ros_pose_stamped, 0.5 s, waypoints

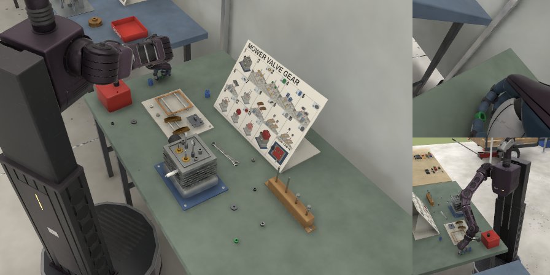R 582 20 3, 1 0 -100, 97 -26 1, 3, tips 15 26 90, 16 48 91, 5 36 58, -8 33 52, -17 33 47. Base. Camera -594 -868 1080, 62 35 -70, 50 -87 1
pose: {position: {x: 0.5824, y: 0.0199, z: 0.0027}, orientation: {x: 0.794, y: 0.608, z: 0.003, w: 0.004}}
gripper: {position: 0.0032}
thumb: {thumb_x: 0.0146, thumb_y: 0.0265, thumb_z: 0.0901}
index: {index_x: 0.0162, index_y: 0.0480, index_z: 0.0911}
middle: {middle_x: 0.0053, middle_y: 0.0365, middle_z: 0.0578}
ring: {ring_x: -0.0082, ring_y: 0.0335, ring_z: 0.0521}
little: {little_x: -0.0174, little_y: 0.0327, little_z: 0.0468}
base: {forward: 0.0000, left: 0.0000, turn_left: 0.000}

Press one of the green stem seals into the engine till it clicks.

pose: {position: {x: 0.5822, y: 0.0197, z: 0.0188}, orientation: {x: 0.792, y: 0.611, z: 0.000, w: 0.001}}
gripper: {position: 0.0000}
thumb: {thumb_x: 0.0150, thumb_y: 0.0286, thumb_z: 0.0894}
index: {index_x: 0.0165, index_y: 0.0456, index_z: 0.0900}
middle: {middle_x: 0.0053, middle_y: 0.0364, middle_z: 0.0573}
ring: {ring_x: -0.0083, ring_y: 0.0344, ring_z: 0.0513}
little: {little_x: -0.0170, little_y: 0.0327, little_z: 0.0464}
base: {forward: 0.0000, left: 0.0002, turn_left: 0.000}
